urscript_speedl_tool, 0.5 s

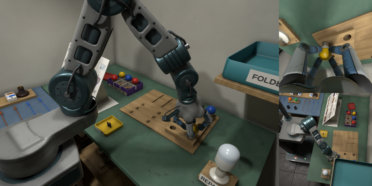R 221 444 495, 33 93 17, 26 -26 93, 36, tips 0 -27 157, 26 0 157, 0 28 157, -29 0 157. Base. Camera 533, 1 51 86, 100 -3 0

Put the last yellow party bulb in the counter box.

speedl(in_tool([0.090, 0.099, -0.100, -0.05, 0.00, -0.23]), a=5)
rq_move(221)
set_thumb([0.000, 0.000, 0.000])
set_index([0.000, 0.000, 0.000])
set_middle([0.000, 0.000, 0.000])
set_ring([0.000, 0.000, 0.000])
set_base([0.000, 0.000, 0.000])
